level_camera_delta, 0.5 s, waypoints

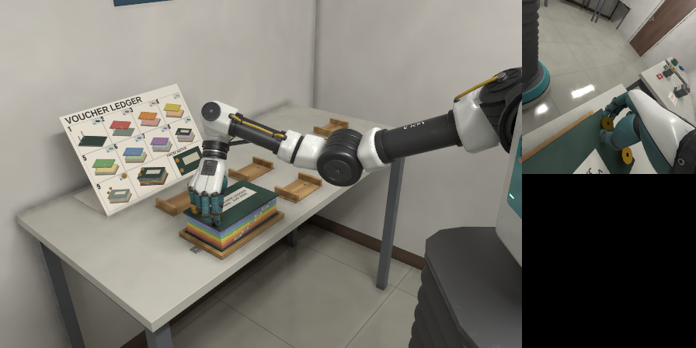R -119 558 882, 0 100 0, -24 0 -97, 22, tips 14 27 125, 24 64 126, 7 65 126, -10 40 66, -22 39 59. Base. Camera 651, -1 45 89, 100 2 0

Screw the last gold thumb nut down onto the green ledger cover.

R500500500500594499483t503519495i499493498m499492497r500500495l502501496 B500500500
